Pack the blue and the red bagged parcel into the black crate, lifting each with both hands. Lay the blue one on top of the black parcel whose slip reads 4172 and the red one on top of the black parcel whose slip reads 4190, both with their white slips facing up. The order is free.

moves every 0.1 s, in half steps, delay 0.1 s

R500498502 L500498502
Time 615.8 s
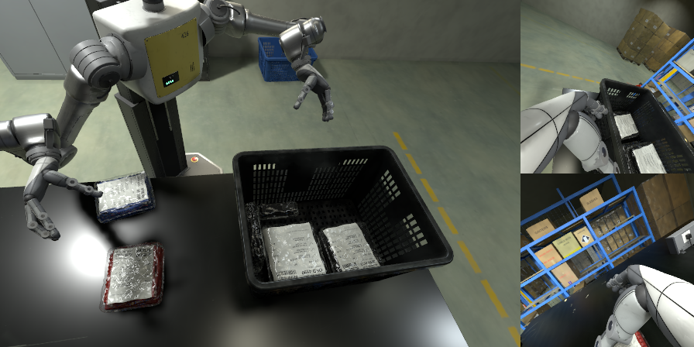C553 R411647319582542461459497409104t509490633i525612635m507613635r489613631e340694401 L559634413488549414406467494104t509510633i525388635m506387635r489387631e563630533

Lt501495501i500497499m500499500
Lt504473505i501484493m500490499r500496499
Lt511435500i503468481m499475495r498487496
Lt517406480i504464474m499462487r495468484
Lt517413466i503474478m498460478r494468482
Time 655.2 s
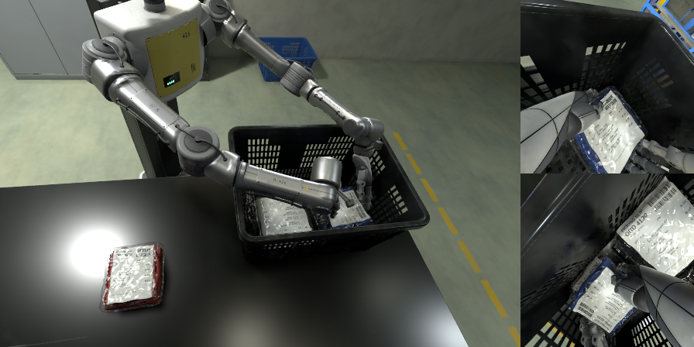C553 R593679356586543526458590488040t530604601i529655605m505666610r481656605e475628357 L596685369436551443427437526040t530396601i529345605m505335610r481344607e552647475

Lr501499497
Lr501502500
Ri502495505 Li500504504r502504503
hold
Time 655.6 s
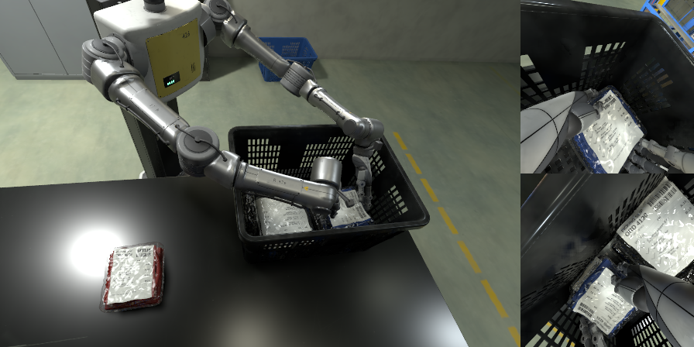C553 R593679356586543526459590488039t530604601i529654605m505665610r480656606e475628357 L596685368436551443427437526041t530396601i529345604m505333609r481341600e551647475

Ri502496506r499495506 Li500504505m500503504r502505506
R501496504 L490496500r501505507
R487496501i502496505 L503494503m500504505r501506508
R476494498r499496504 L515492506
R470492495r499497502 L517490506i500504505m500504504r501506508
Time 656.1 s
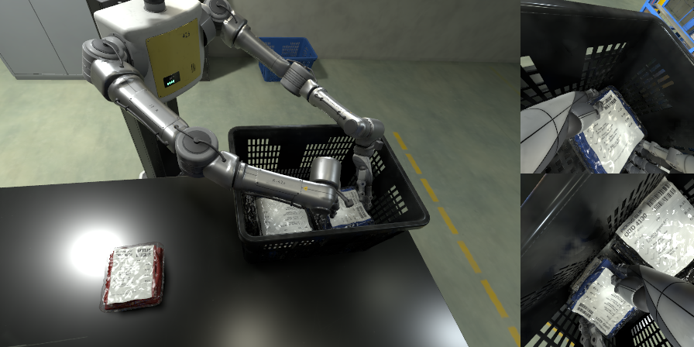C553 R592679356587543526459590488039t530604601i529654606m505665610r481656607e473628356 L597685369436551443427437526040t530396601i529345605m505334610r481343603e551646474

R473488493m499498502 L517488508
R480486497i501499501m499500501r500498501 L509484506i499502502r502502504
R488482499r500501499 L502478507i499500499m500498497r502500501
R490474500i499501499m500502499r501503497 L500470508i500498497m500497497r501498498
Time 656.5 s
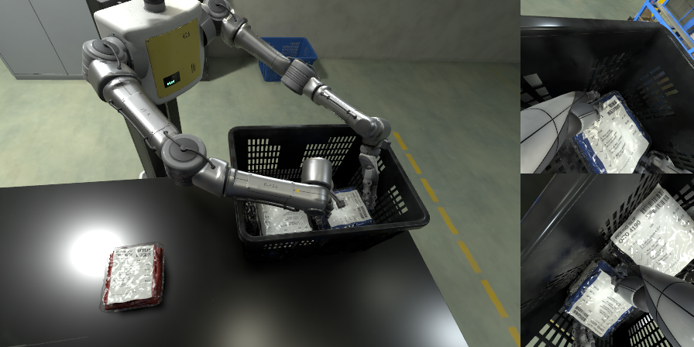C553 R587678354588541526461591489036t530604601i530651609m504663613r480653609e468628349 L602684370434549443428436527037t530396601i529348609m505338614r481347609e551640469

R492462500i499502498m501502497r501504496 L500460508i500496496m500497497r500498497
R493448502i499503496 L498448508i500497497r499497496
R494438501 L499436506
R495430503i499502498 L497428505i500498498
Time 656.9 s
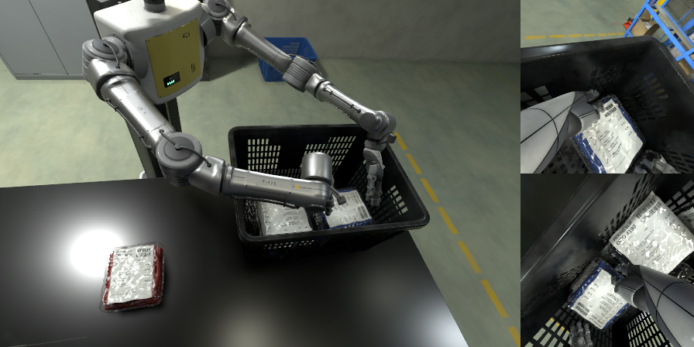C553 R586670354588540526462592489038t530604601i530653607m504665611r481656606e466624347 L603676370434549443428436527040t530396601i529345605m505334610r482345607e552637470

R497424503 L494424507i500498498r499499499
R497418503 L494422507i500497497e509456498
R497412503 L488424505499502498500i500498497
R499402506 L471440501496502493500
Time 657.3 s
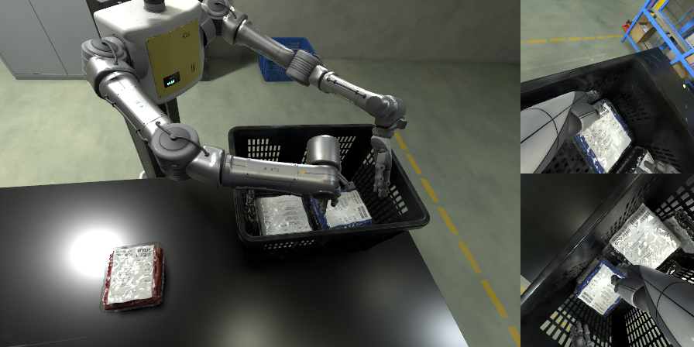C553 R586655354588540526461592489040t530604601i529655604m504665610r481656605e466616347 L603661371434549443428436527040t530396601i529345605m505334610r481343605e555631472

R496394507 L446460493492504490500
R490400506 L419478487491504487500i501499498
R479414501 L401490482491504487500
R462432495 L390502478492504490500i500499498
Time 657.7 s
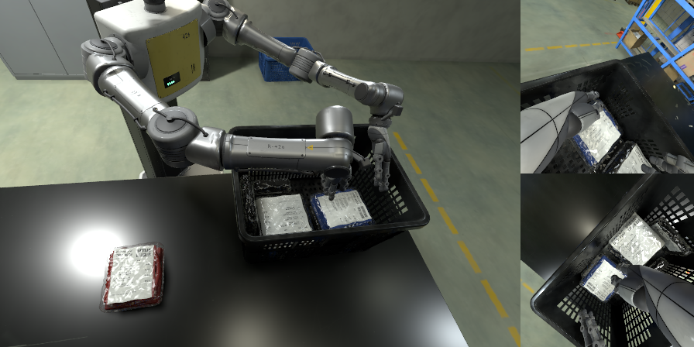C553 R585635355588540526461592489040t530604601i529655605m504665610r481656605e467605348 L594652369437552442424442531039t530396601i528346606m505334610r481343605e557635480

R449450492 L389508473494504492500
R439458489 L388512469494504492500
R431462487 L391514465492504492500
R425466488 L393516464494504492500i501497496
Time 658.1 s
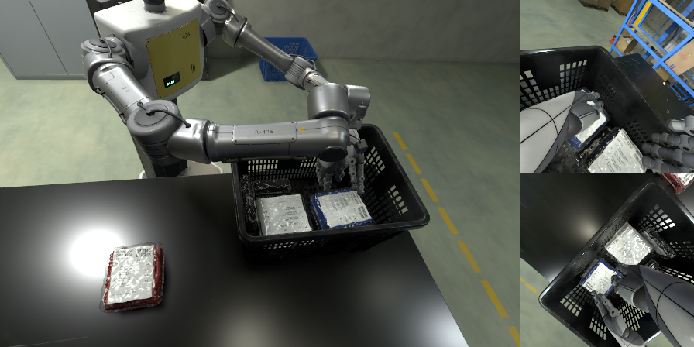C553 R576623354588540526462592489040t530604601i529655605m505665610r481656605e459599343 L571654364440554441421450535038t530396601i528348609m505334610r481343605e556646484

R416470488 L398520461494504492500
R409472486 L404520456494504490500e473526467
R405476485 L412522454492504490500
R409482486 L433518455494502492500
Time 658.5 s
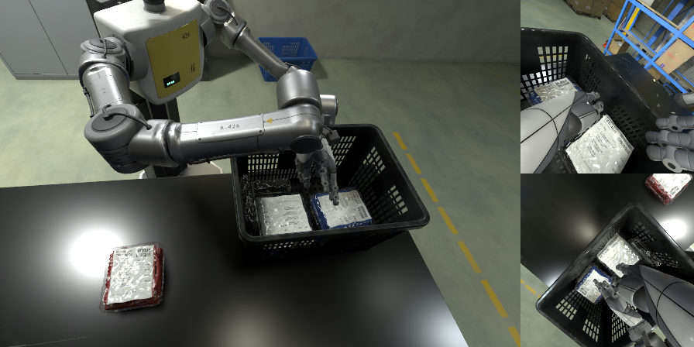C553 R559617350588540526462592489040t530604601i529655605m505665610r481656605e444596334 L550658355442555440419457539038t530396601i529348609m505334610r481343605e551654479

R416488488 L454516460495502495500
R427490488 L474510463
R434494490 L488508466499500498500
R440494494 L497504468
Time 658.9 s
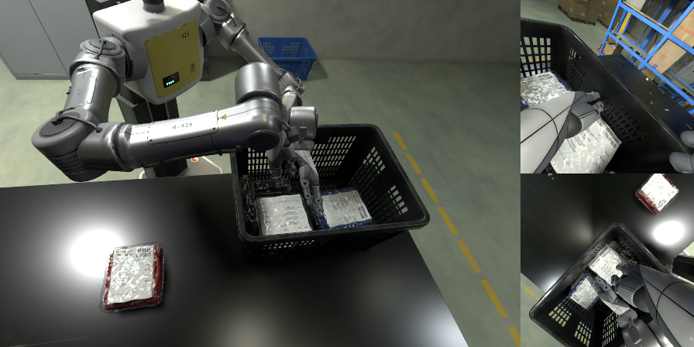C553 R543614347588539526462592489040t530604601i529655605m505665610r481656605e427595328 L540661347444556439417462542038t530396601i529348609m505334610r481343605e545657471

R442496494 L501502469
R442496494 L504498468
R438498491 L506498466
R434498490 L507498465
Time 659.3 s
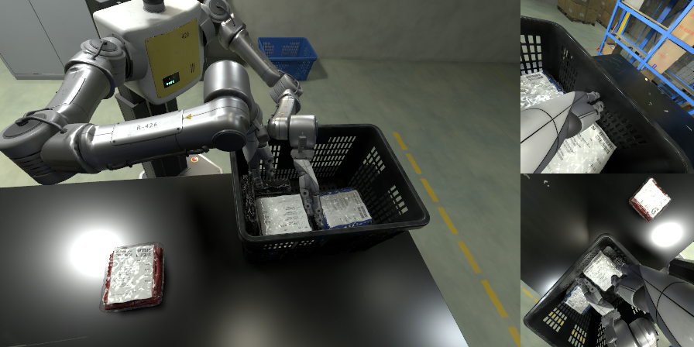C553 R530613345588540526462592489040t530604601i529655605m505665610r481656605e415595326 L539663339444556439417463542038t530396601i529348609m505334610r481343605e542655465

R432498492 L507496461
R428498491 L510496457498498500500i502497497
R429500487e429494503 L512502449i504497496
R430502483 L513504446i506496495
